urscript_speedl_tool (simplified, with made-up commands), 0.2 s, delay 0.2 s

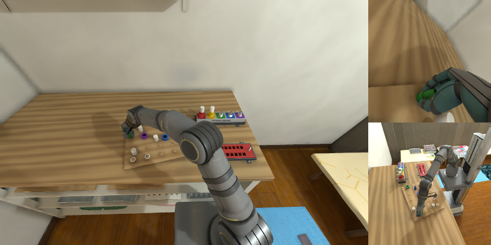R -278 554 451, 0 100 0, -82 0 57, 13, tips 13 26 104, 21 52 106, 6 51 105. Base. Camera 583, 0 72 70, 100 0 0

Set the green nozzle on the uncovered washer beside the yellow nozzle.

speedl(in_tool([-0.056, -0.053, -0.079, 0.01, 0.00, 0.04]), a=5)
rq_move(255)
set_thumb([0.000, 0.000, 0.000])
set_index([0.000, 0.000, 0.000])
set_middle([0.000, 0.000, 0.000])
set_base([0.000, 0.000, 0.00])
